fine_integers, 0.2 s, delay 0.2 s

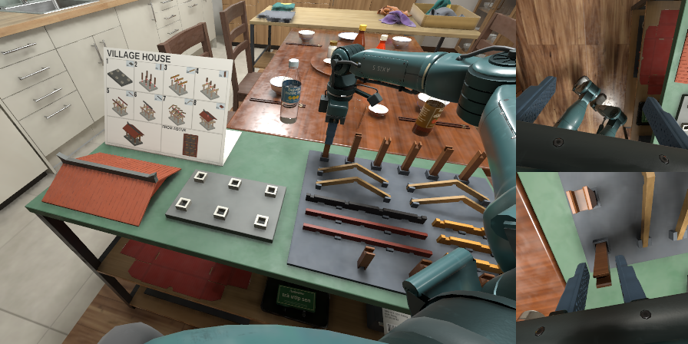R 541 -477 94, 0 0 -100, -75 66 0, 34. L 410 312 278, 1 1 -100, 58 -82 0, 110. Base. Head -26 43. Camera 104 -36 498, 66 -32 -68, -44 -90 0
54059,-47666,9397,12897,-28642,-72,3425,41040,31225,27834,-29915,-9483,-130,11000,0,0,0,-4517,7507

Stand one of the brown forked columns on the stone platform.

54062,-47664,9424,12900,-28646,-70,25,41021,31243,27840,-29915,-9485,-129,11000,4,5,2,-4510,7508
